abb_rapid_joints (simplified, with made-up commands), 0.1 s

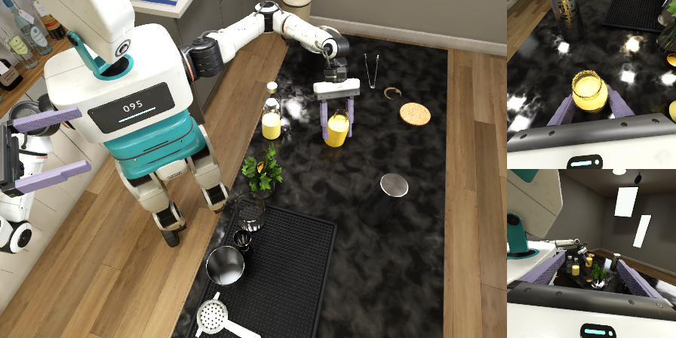R joints 48 37 12 130 -59 79 0, 296 -107 372, 7 100 -7, 100 -7 -4, 128. L joints 107 121 -99 111 -76 64 -33, 354 534 43, 59 -21 -78, -34 -94 0, 65. Torso joints 405. Camera 777 64 834, -47 19 -86, 45 89 -5
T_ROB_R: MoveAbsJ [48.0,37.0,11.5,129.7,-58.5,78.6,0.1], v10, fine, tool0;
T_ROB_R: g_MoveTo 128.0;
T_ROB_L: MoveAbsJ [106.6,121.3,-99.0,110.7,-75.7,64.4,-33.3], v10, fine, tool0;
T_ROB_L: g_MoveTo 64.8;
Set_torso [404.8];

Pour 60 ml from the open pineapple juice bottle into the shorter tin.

T_ROB_R: MoveAbsJ [48.0,37.0,11.6,129.7,-58.5,78.7,0.1], v10, fine, tool0;
T_ROB_L: MoveAbsJ [106.2,120.6,-97.1,110.7,-75.3,65.8,-32.1], v80, fine, tool0;
T_ROB_L: g_MoveTo 49.2;
